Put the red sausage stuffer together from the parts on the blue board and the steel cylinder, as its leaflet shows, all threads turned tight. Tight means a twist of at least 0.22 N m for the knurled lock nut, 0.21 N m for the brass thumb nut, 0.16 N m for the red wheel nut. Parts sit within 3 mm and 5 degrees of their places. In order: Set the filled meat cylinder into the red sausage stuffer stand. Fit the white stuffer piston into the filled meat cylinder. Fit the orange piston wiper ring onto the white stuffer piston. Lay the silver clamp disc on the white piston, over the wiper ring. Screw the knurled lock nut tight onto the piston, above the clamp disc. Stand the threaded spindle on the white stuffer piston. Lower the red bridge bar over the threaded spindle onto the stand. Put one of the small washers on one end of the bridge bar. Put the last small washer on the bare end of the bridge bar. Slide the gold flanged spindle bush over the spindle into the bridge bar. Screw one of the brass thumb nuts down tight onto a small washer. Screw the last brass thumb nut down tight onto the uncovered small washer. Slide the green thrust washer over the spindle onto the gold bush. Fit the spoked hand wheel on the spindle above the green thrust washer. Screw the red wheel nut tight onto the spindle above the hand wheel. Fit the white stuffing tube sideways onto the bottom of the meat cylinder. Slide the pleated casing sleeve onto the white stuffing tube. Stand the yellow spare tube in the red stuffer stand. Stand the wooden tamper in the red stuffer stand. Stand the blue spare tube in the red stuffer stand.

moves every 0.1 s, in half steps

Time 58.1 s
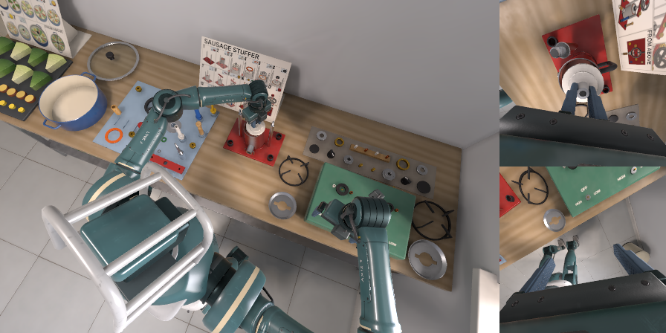C570 R561677271500600500581500441110e552627196 L510729385501600501579499562020e439664362

L503508506
L501512501
L499514499
L499514499
hold
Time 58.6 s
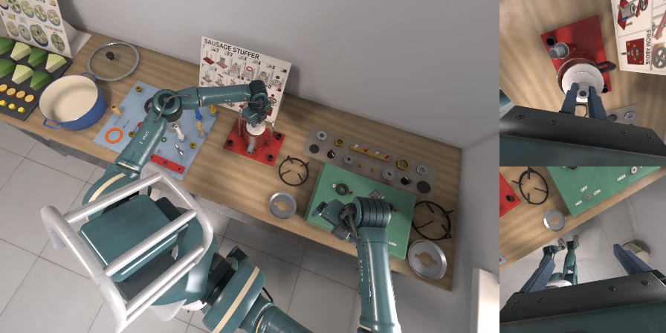C570 R561677271500600500581500441110e552627196 L510729385502600501579498562020e438664362

hold
L499508499
L499502499
L497502494
L493502490
L495504491
